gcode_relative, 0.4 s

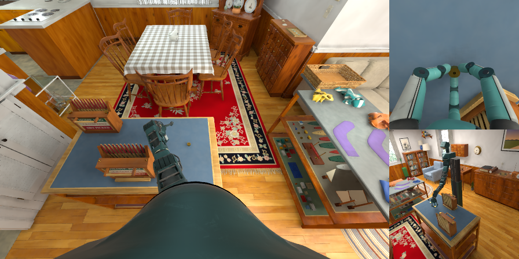R 589 228 905, 0 0 -100, -100 -3 0, 19, tips 0 -17 152, 16 9 152, -16 9 152. Base. Camera 104 1 1692, 59 1 -81, 1 -100 0

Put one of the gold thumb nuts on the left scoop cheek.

G91 G1 X-16.9 Y55.5 Z64.4 A-0.3 B0.4 C5.7 S4.7
